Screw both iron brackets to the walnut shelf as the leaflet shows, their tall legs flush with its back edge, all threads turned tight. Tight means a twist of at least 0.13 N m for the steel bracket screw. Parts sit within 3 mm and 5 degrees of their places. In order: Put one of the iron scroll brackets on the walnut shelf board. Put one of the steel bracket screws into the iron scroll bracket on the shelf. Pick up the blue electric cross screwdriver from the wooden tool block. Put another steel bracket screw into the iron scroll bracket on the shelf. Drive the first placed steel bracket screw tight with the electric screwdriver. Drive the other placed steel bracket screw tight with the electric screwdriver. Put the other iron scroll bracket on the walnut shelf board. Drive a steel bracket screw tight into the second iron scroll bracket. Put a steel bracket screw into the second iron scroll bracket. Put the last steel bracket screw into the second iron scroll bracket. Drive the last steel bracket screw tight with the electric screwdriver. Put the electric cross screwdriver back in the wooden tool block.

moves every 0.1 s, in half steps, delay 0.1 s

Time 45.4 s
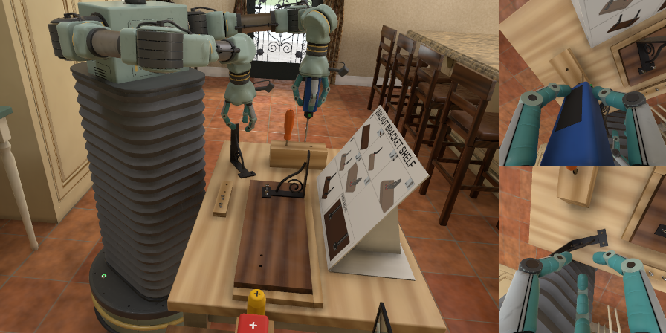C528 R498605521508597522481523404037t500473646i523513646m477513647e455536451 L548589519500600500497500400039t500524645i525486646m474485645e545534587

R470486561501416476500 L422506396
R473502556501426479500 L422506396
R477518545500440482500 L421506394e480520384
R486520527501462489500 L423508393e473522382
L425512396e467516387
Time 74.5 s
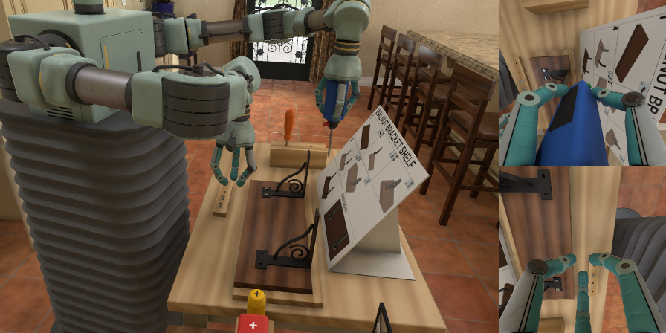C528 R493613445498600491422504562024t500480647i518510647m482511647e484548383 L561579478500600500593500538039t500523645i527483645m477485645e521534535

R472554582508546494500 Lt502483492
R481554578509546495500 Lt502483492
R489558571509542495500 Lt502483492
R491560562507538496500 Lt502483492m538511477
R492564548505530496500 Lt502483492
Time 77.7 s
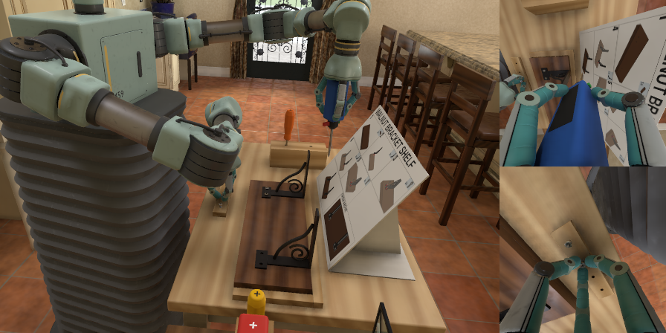C528 R488639468500600500457500590008t500488647i510506648m489506647e484575399 L561579478500600500593500538039t500523645i527483645m477485645e521534535

Rt500504497i494497496m506496496 Lt502483492
Rt500505496i492495494m508495494 Lt502483492
Ri492496495m508496495 Lt502483492
Lt502483492
Ri493497497m507497497 Lt502483492
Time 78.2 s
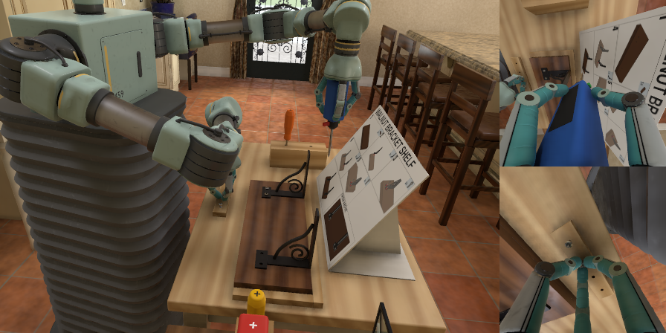C528 R488639468500600500457500590006t500489646i509505646m490506646e484575399 L561579478500600500593500538039t500523645i527483645m477485645e521534535

Lt502483492
Lt502483492
R497492500 Lt502483492
R497470497 Lt502483493
R501448489 Lt502483492
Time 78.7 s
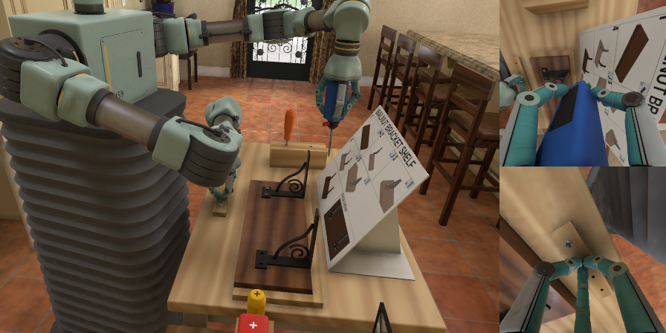C528 R488639468500600500457500590006t500489646i509505647m490506647e484574399 L561579478500600500593500538039t500523645i527483645m477485645e521534535

R514434457 Lt502483492
R529438422t500505498m507495496 Lt502483492
R542452393 Lt502483492
R549466377 Lt502483492
R551476373 Lt502483492
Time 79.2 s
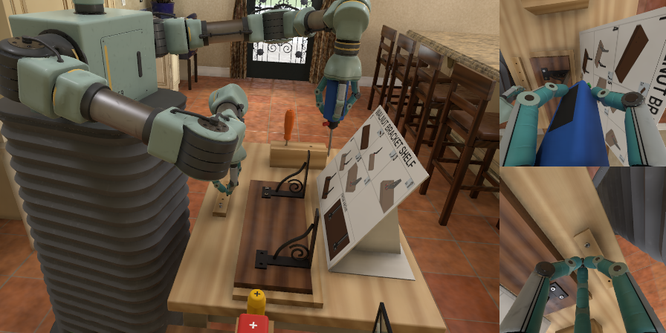C528 R493628455500600500457500590006t500489646i509505647m490505647e482564384 L561579478500600500593500538039t500523645i527483645m477485645e521534534

R551482373 Lt502483492
R551484373 Lt502483492
R551484373 Lt502483492
R551484373 Lt502483492
R549490377 Lt502483492
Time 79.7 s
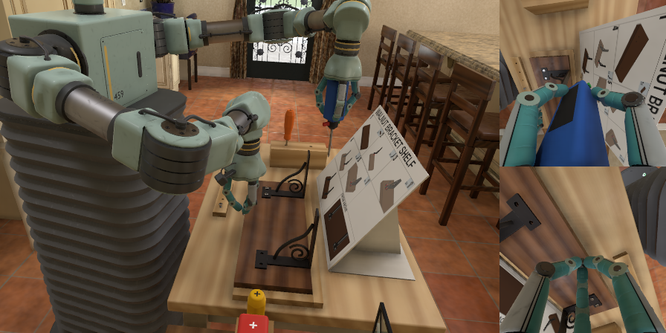C528 R505624428500600500457500590006t500489646i509505647m489505647e472558364 L561579478500600500592500538039t500523645i527483645m477485645e521534535

R544502392 Lt502483492
R534516412i494496497m508497496 Lt502483492
R521534444 Lt502483492
R510546468 Lt502483492
R504536489 Lt502483492
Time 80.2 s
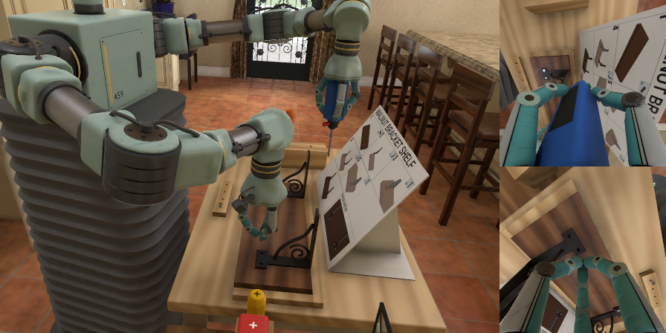C528 R513627408500600500457499590006t500489646i509505647m490506647e466558357 L561579478500600500593500538039t500523645i527483645m477485645e521534535

Lt502483492
R498502501 Lt502483492
Lt502483492
Lt502483492
Lt502483492
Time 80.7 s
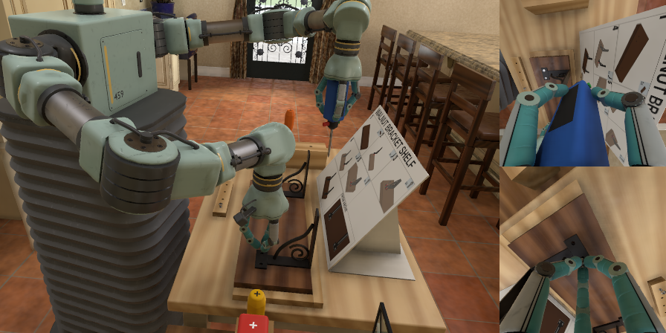C528 R513631407500600500457500590006t500489646i510505647m490506647e465560357 L561579478500600500593500538039t500523645i527483645m477485645e521534535

Ri493496496m507495496 Lt502483492
Lt502483492
Lt502483492
R497496503 Lt502483492
Lt502483492
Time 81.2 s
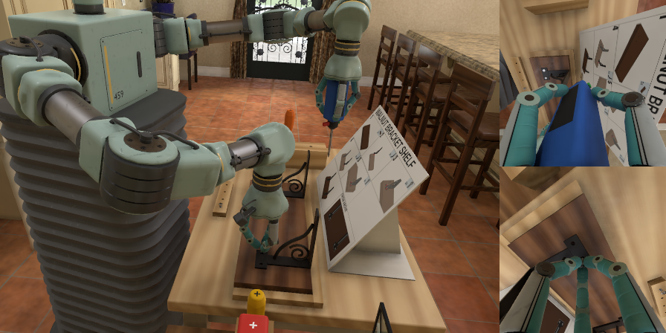C528 R513631407500600500457500590006t500489646i509505647m490506647e465560357 L561579478500600500593500538039t500523645i527483645m477485645e521534535

Lt502483492
R498498501 Lt502483492i455520469
Lt502483492
Lt502483492
Lt502483492
R498502501 Lt502483492
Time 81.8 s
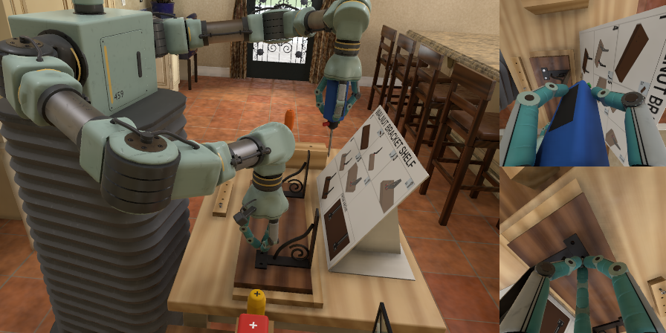C528 R513631408500600500457500590006t500489646i509505646m490506647e466560357 L561579478500600500593500538039t500523645i528483645m477485645e521534535

R498504501 Lt502483492
R498506501 Lt502483492
R497506500 Lt502483492
R497506500 Lt502483492
R497504500 Lt502483492
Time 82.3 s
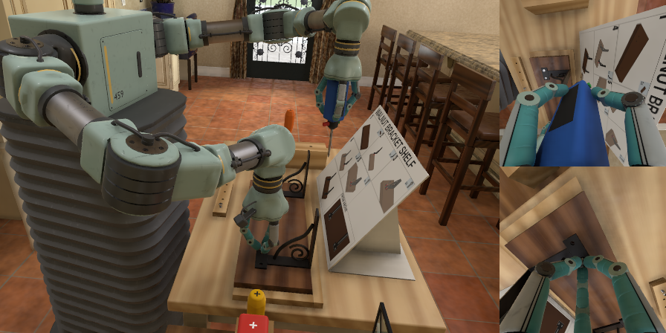C528 R514633408500600500457500590006t500489646i509505646m490506647e466561358 L561579478500600500593500538039t500523645i528483645m477485645e521534535

Lt502483492
Lt502483492
Lt502483492
Lt502483492
Lt502483492
Lt502483492
Lt502483492
R494498499 Lt502483492
R494500499 Lt502483492
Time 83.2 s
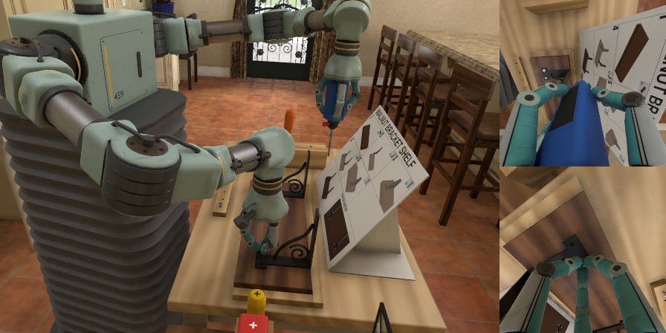C528 R513633408500600500457500590006t500489646i509505646m490506647e466561358 L561579478500600500593500538039t500523645i528483645m477485645e521534535

R494502499 Lt502483492
R497504500 Lt502483492
R497504500 Lt502483492
Lt502483492
Lt502483492
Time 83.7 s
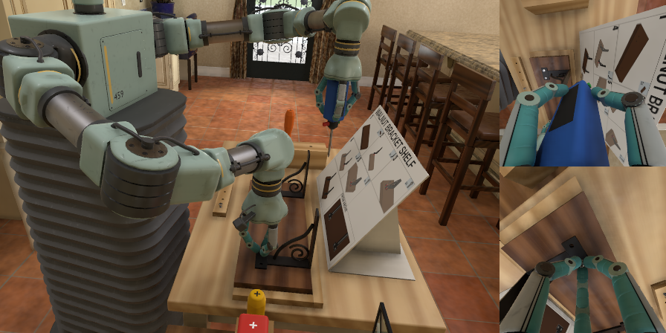C528 R513634408500600500457500590006t500489647i509505646m490505646e465562358 L561579478500600500593500538039t500523645i528483645m477485645e521534535

Ri495497497 Lt502483492
Lt502483492
Lt502483492
Rm507496496 Lt502483492
Rt500502499i498499499m503498498 Lt502483492
Rt500499500i501500500m499500500 Lt502483492
Rt500498500i501501500m499501500 Lt502483492m537511478
Rt500497500i502501500m498502500 Lt502483492
Rt500497500i503502500m497502500 Lt502483492
Rt500497500i503502500m497502500 Lt502483492
Ri503502500 Lt502483492
Rm500501500 Lt502483492
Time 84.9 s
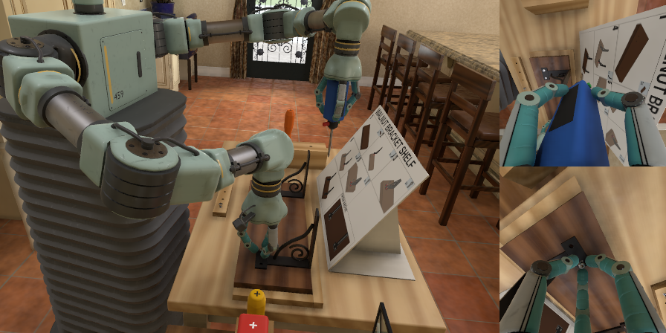C528 R513635408500600500457500590016t500484647i513507646m486508647e465562358 L561579478500600500593500538039t500523645i527483645m477485645e521534535

R497484503t500496500i505503500m497502500 Lt502483492
R497462505 Lt502483492
R484448528 Lt502483492
R465448562 Lt502483492
R448464594 Lt502483492
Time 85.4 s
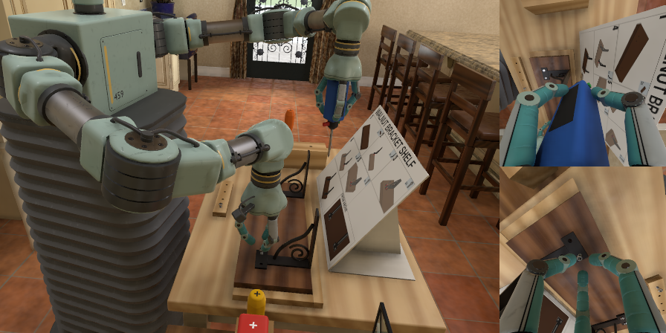C528 R511628412500600500457500590024t500480647i518510646m483510647e467558358 L561579478500600500593500538039t500523645i527483645m477485645e521534535

R439482612 Lt502483492
R436498617 Lt502483492
R436504617 Lt502483492
R436506617 Lt502483492
R434508618 Lt502483492
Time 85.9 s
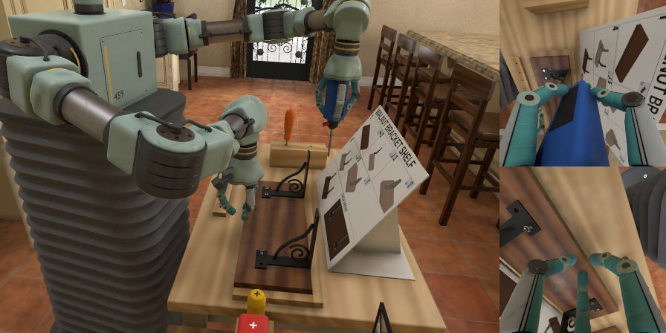C528 R499627436500600500457500590024t500480647i518510646m483510647e475562371 L561579478500600500593500538039t500523645i527483645m477485645e521534535

R438512610 Lt502483492
R443516598503502500500 Lt502483492
R455526578 Lt502483492
R467536555 Lt502483492
R478534533 Lt502483492
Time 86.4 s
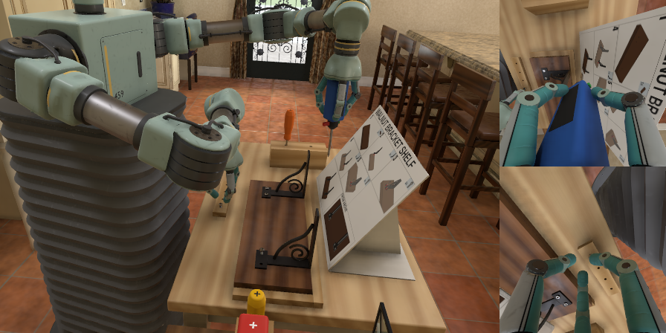C528 R488632456500600501458499591024t500480647i518510646m483510647e481569387 L561579478500600500593500538039t500523645i527483645m477485645e521534535

R489522514 Lt502483492
Lt502483492
Lt502483492
Lt502483492
Lt502483492
Lt502483492
Lt502483492
Lt502483492
R497496497 Lt502483492
Lt502483492
Lt502483492
Lt502483492
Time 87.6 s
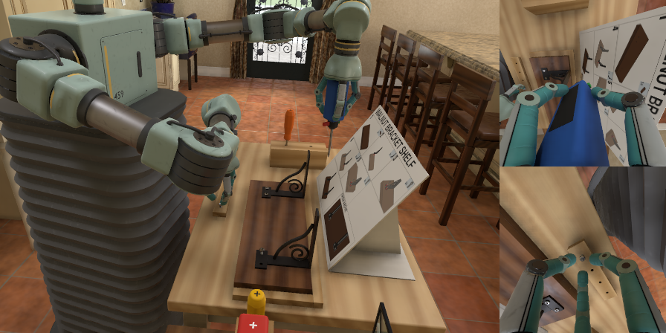C528 R487635458500600501458499591024t500480647i518510646m483510647e481572388 L561579478500600500593500538039t500523645i527483645m477485645e521534535

Lt502483492
Lt502483492
R497500500 Lt502483492
R497506500499500498500 Lt502483492
R497512500 Lt502483492
R497516500 Lt502483492
R496516498t500506500i496498500m504497500 Lt502483492i455520468
R496516498 Lt502483492
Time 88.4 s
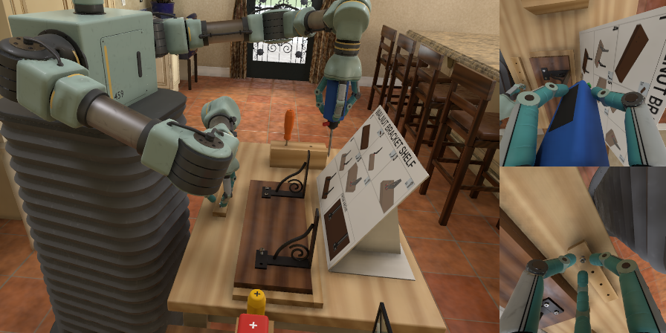C528 R487637458500600500458500591024t500480647i518510646m483510647e481573389 L561579478500600500593500538039t500523645i527483645m477485645e521534535

R497514497t500506500m504497500 Lt502483492
R499510498t500506500i496498500m505498500 Lt502483492
Rt500506500i496498500m505498500 Lt502483492
Rt500506500m505498500 Lt502483492
Rt500506500i496498500m505497500 Lt502483492
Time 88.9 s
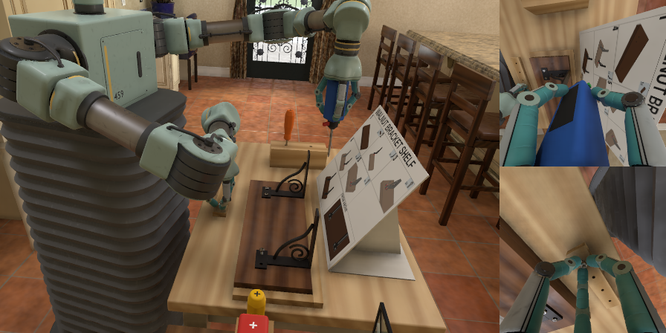C528 R487640458500600500458500591009t500490647i512507647m489506647e480575389 L561579478500600500593500538039t500523645i527483645m477485645e521534535

Rt500503498i496498498m504497497 Lt502483492
Rt500505496i492496496m508495495 Lt502483492
Ri492496495 Lt502483492
Ri493496496m507497496 Lt502483492
Lt502483492
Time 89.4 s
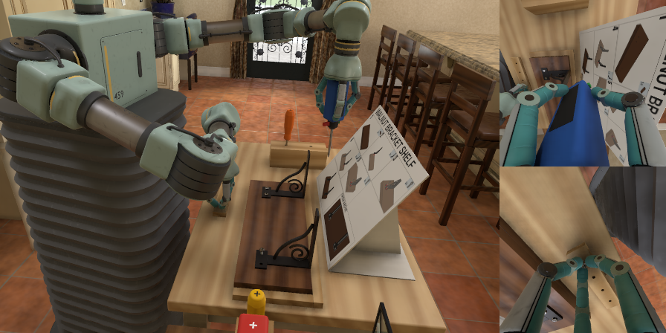C528 R487640458500600500458500591006t500491646i511506646m490505647e480575389 L561579478500600500593500538039t500523645i527483645m477485645e521534535

Lt502483492
Lt502483492
Lt502483492
R496482498 Lt502483492
R497458497 Lt502483492
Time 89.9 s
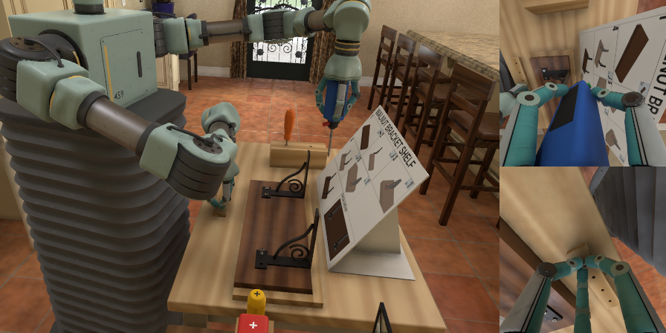C528 R487640458500600500458500591006t500491646i511506646m490505647e481574389 L561579478500600500593500538039t500523645i527483645m477485645e521534535

R508438475 Lt502483492
R523432443498498501500 Lt502483492
R538444407 Lt502483492
R545460388 Lt502483492
R549474377500500500500 Lt502483492
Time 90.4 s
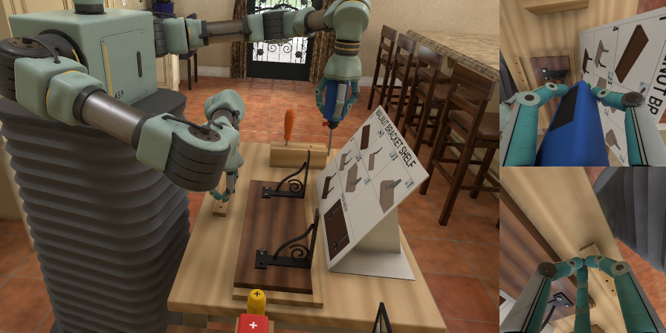C528 R491629448500600500457500591006t500491646i511506646m490505647e479564377 L561579478500600500593500538039t500523645i527483645m477485645e521534535

R551480376t500504498m508498496 Lt502483492
R552482375 Lt502483492
R551482376 Lt502483492
R552484377 Lt502483492
R552486377 Lt502483492
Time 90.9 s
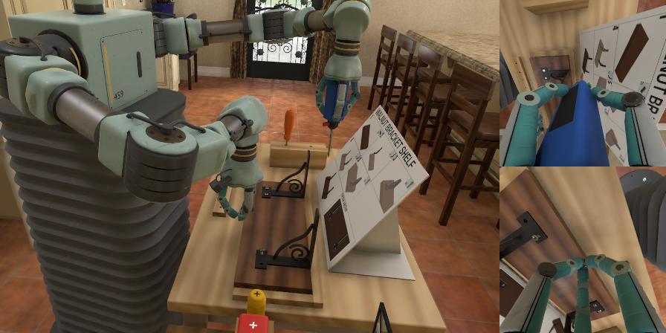C528 R503625421500600500458500591006t500491646i512506646m491506646e468557359 L561579478500600500593500538039t500523645i527483645m477485645e521534535

R548496388 Lt502483492
R540508403 Lt502483492
R527526432 Lt502483492
R516544459 Lt502483492
R506542482 Lt502483492
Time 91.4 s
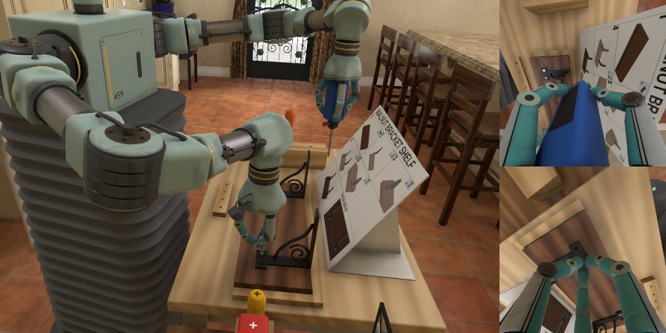C528 R512627400500600500458500591006t500491646i512506646m491506646e461557353 L561579478500600500593500538039t500523645i527483645m477485645e521534535

R501526494 Lt502483492
R497508500499500498500 Lt502483492
Lt502483492
Lt502483492
Ri492498496 Lt502483492
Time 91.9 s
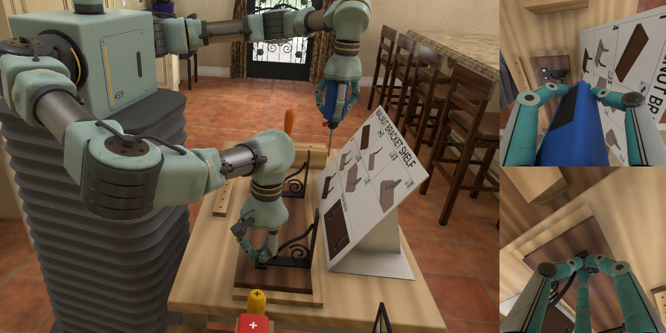C528 R512631399500600500458500591006t500491646i512506646m491506646e461559353 L561579478500600500593500538039t500523645i527483645m477485645e521534535

Lt502483492
Lt502483492
R500498503 Lt502483492i456520468
Lt502483492
Lt502483492
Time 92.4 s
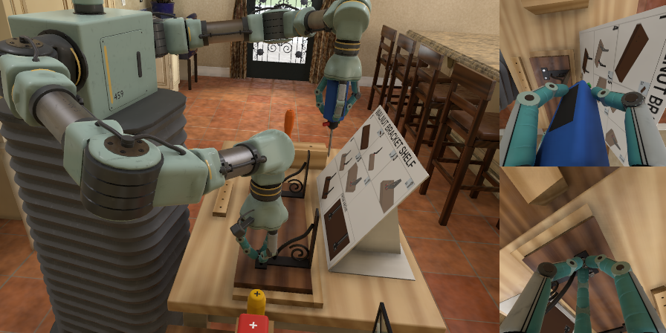C528 R513631399500600499458501591006t500491646i511507646m491506646e461559353 L561579478500600500593500538039t500523645i528483645m477485645e521534535

Lt502483492
Lt502483492
Lt502483492
Lt502483492
Lt502483492
R498498501 Lt502483492
R498502501 Lt502483492
R498504501 Lt502483492
R498506501 Lt502483492
R498506501i493496496 Lt502483492
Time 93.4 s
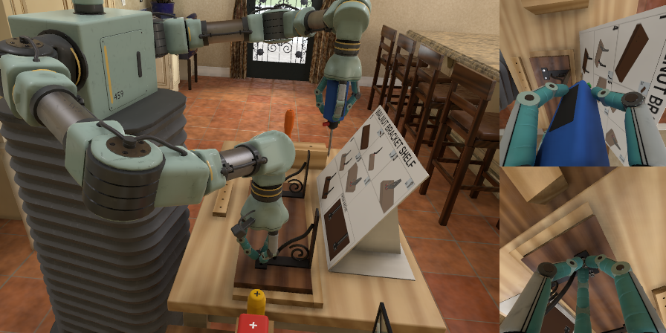C528 R513632399500600499458501591006t500491646i511507646m491506646e461560353 L561579478500600500593500538039t500523645i528483645m477485645e521534535

R498504501 Lt502483492
Lt502483492
Lt502483492
R497498500 Lt502483492
Lt502483492
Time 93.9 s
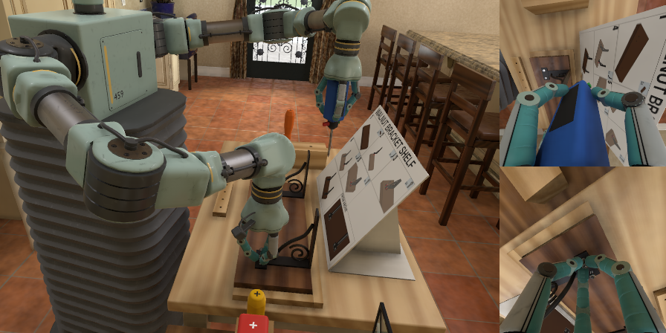C528 R513633399500600499458501591006t500491646i512506646m491506646e461560353 L561579478500600500593500538039t500523645i528483645m477485645e521534535

Lt502483492
Lt502483492
Lt502483492
R497500500 Lt502483492
R497502500 Lt502483492
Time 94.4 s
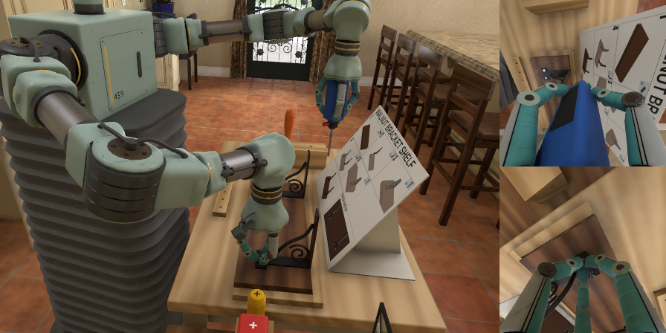C528 R513633399500600499458501591006t500491646i512506646m491506646e461560353 L561579478500600500593500538039t500523645i528483645m477485645e521534535

R497506500 Lt502483492
R497506500 Lt502483492
R497504500 Lt502483492
Lt502483492
Lt502483492
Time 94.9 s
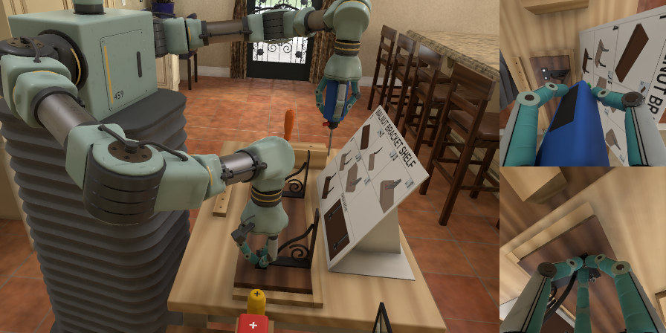C528 R513635399500600499458501591006t500491646i512506646m491506646e461561353 L561579478500600500593500538039t500523645i528483645m477485645e521534535

Lt502483492
Lt502483492
Lt502483492
Rt500502499i494498497m505498497 L493496495500502500500t502483492
Rt500501499i498499499m501499499 L477502472500508500500t502483492
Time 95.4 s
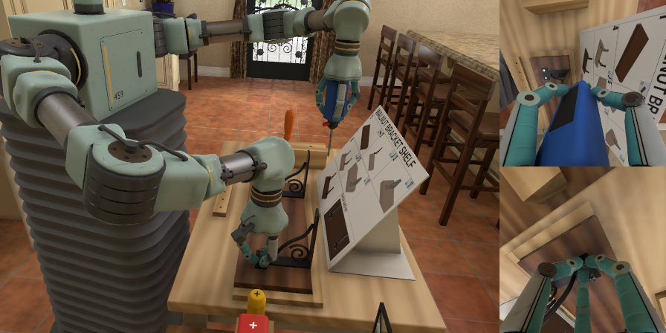C528 R513635399500600499458501591006t500491646i512506646m490506646e461561353 L561579478500600500593500538039t500523645i528483645m477485645e521534535

Rt500499500i501500500m499500500 L459508443500516500500t502483492
Rt500498500i502501500m498501500 L442514416500524500500t502483492
Rt500497500i503502500m497502500 L432516401500528500500t502483492
Rt500496500i503502500m497502500 L427518395500530500500t502483492
R498494501t500495500 L425518393500530500500t502483492
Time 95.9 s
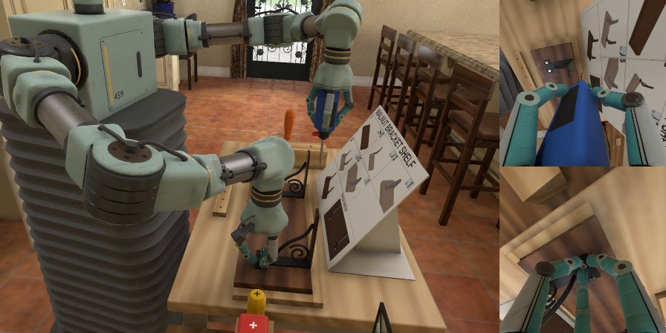C528 R513635399500600499458501591013t500487646i515508646m487507646e461561353 L550582461500600500598500522039t500523645i528483645m477485645e522536525

R497476503i499500500 L424518394500530500500t502483492
R490454498t500494500i502501500m496502500 L424518394500530500500t502483492
R464438488i502502500 L425518396500530500500t502483492
R434434476m497502500 L427518395498530501500t502483492e486522401
R408440464 L425518393498530501500t502483492
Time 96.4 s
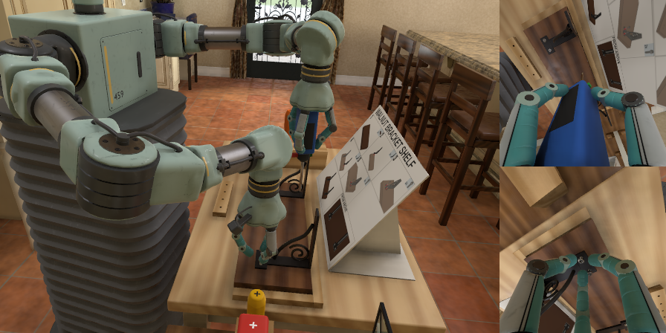C528 R508626397501600499457501591023t500480646i517510646m483510646e458556349 L534587438500600501600500500039t500523645i528483645m477485645e521539506

R396452455 L425518393497530500500t502483492
R394460447 L425516393499532498500t502483492
R401466439 L426518397499530498500t502483492
R414472423 L432524404500528500500t502483492
R427478410 L440532417500524500500t502483492
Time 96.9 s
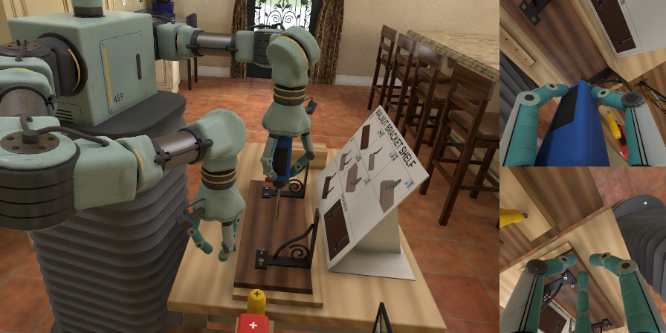C528 R487618385501600500458501591024t500480646i517510646m482510646e438551336 L519592415500600501597500478039t500523645i528483645m477485645e514542485

R439484400 L459540443500518500500t502483492
R448486398e398480467 L476544471t502483492
R458488410 L491530492497504500500t502483492e493532485
R466488430 L496514501t502483492e497520497
R480494460 Lt502483492
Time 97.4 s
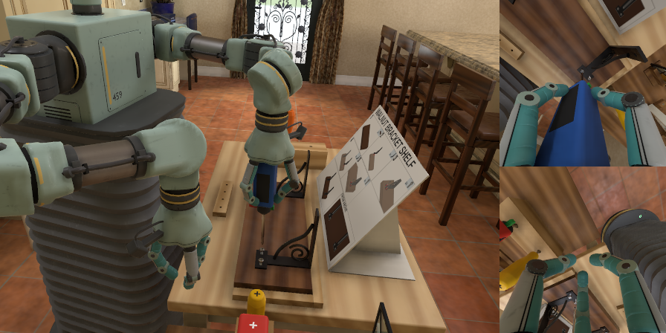C528 R476616365500600500458500591024t500480646i517510646m482510646e417547329 L513600407500600500595500470039t500523645i528483645m477485645e510547478

Lt502483492
R496496495 Lt502483492
Lt502483492
R497498503500500500500 Lt502483492
Lt502483492
Lt502483492
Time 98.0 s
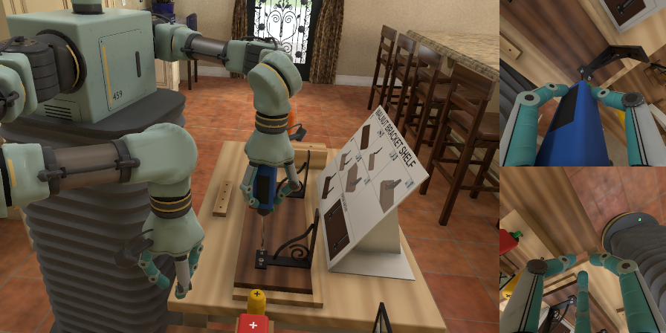C528 R475616362500600500458500591024t500480646i517510646m482510646e414547328 L513600407500600500595500470039t500523645i528483645m477485645e510547478

Lt502483492
R500496503 Lt502483492
R501496504 L501496507t502483492
Lt502483492
L501496507t502483492
R498496504 Lt502483492
Lt502483492
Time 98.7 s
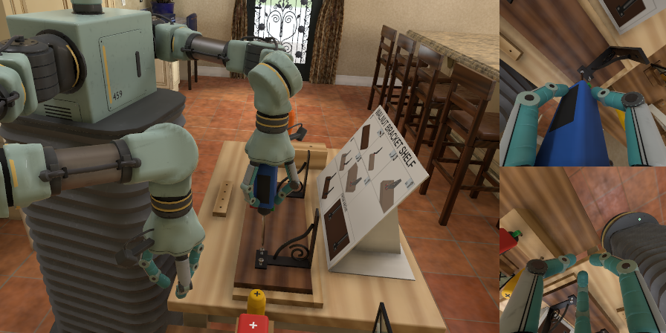C528 R475616362500600500458500591024t500480646i517510646m482510646e415547328 L514600408500600500595500470039t500523645i528483645m477485645e511548478

Lt502483492
Lt502483492
L497496503t502483492
L497502503t502483492
L494508502t502483492
L495512504t502483492
L497514503t502483492
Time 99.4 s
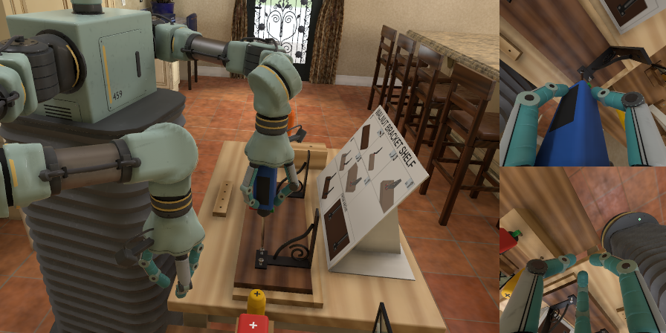C528 R475616362500600500458500591024t500480646i517510646m482510646e414547328 L513602407500600500595500470039t500523645i528483645m477485645e511549478

L500514503t502483492
L500510503t502483492
L498512504t502483492
L500512503t502483492
Lt502483492
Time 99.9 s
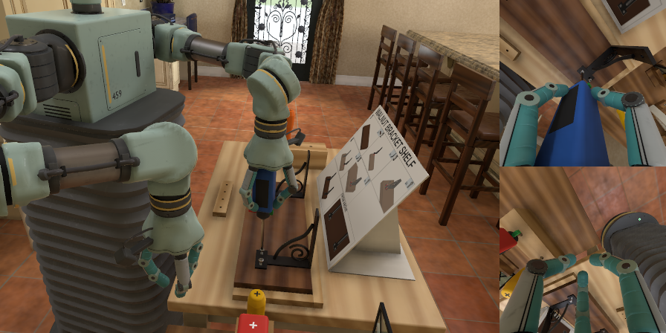C528 R475615362500600500458500591024t500480646i517510646m482510646e415547329 L513603407500600499595500470039t500523645i527483645m477485645e511550478

L501514502t502483492
Lt502483492
L500514503t502483492
L501514504t502483492
L501514504t502483492
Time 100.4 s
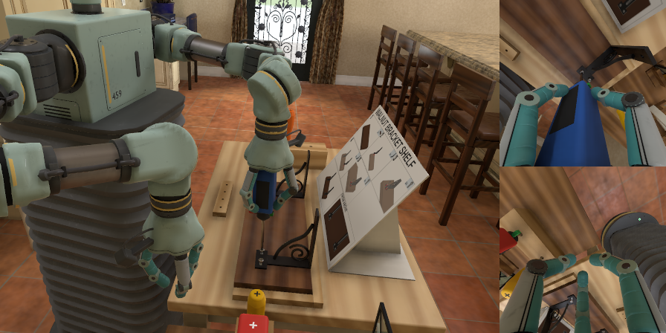C528 R475616362500600500458500591024t500480646i517510646m482510646e415547329 L513604407500600500595500470039t500523645i527483645m476485645e510550478

L501514504t502483492i456519469
L501514504t502483492
L503514503t502483492
Lt502483492
L501514502t502483492
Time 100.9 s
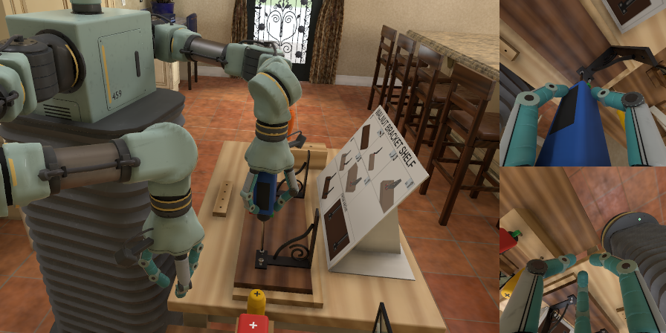C528 R475615362500600500458500591024t500480646i517510646m482510646e415547329 L514604407500600500595500470039t500523645i527483645m476485645e510550477

L500514503t502483492
L500514503t502483492
L501514504t502483492
L503514503t502483492
L503514503t502483492i457520470
